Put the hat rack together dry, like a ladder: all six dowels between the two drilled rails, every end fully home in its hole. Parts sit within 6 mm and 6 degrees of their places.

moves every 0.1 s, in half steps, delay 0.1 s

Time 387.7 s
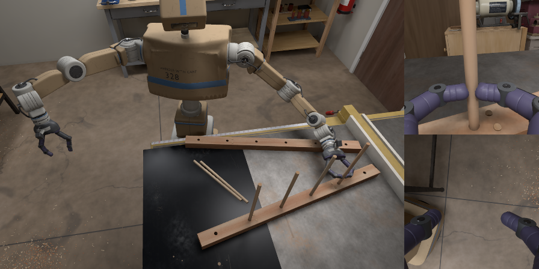C549 R344711414514596474403509478066t500459646i500541647e358653480 L639726386506506400400500494004t500511629i500490630e605705503

L498490501
hold
hold
L498496504497498499500t500487491i500521485
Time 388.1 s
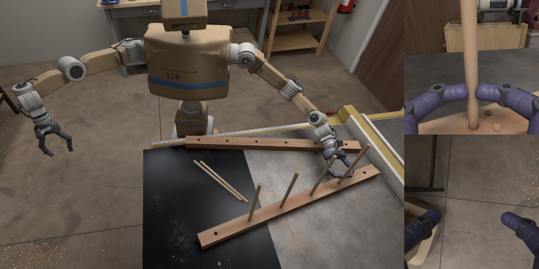C549 R345711414514596475403509478066t500459646i500541647e358653480 L639725386506510401400499494004t500511629i500490630e606705504

L498500504494498499500t500495498i500508496
L498504504494500499500t500501500i500499500
L498506504t500503500i500497500
L499506506t500505500i500496500
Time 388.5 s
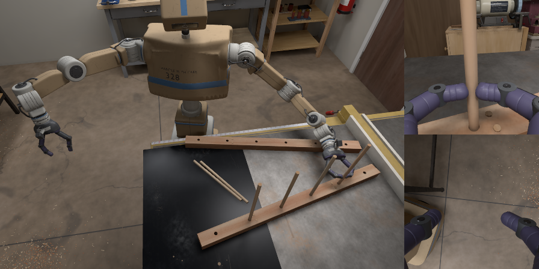C549 R344710414514596474403509478066t500459646i500541647e358653480 L639725386507506400400499493006t500512629i500489630e604706503

L499502513t500509501i500491500
L496494524t500506501
L496486534i500495500
L496480538
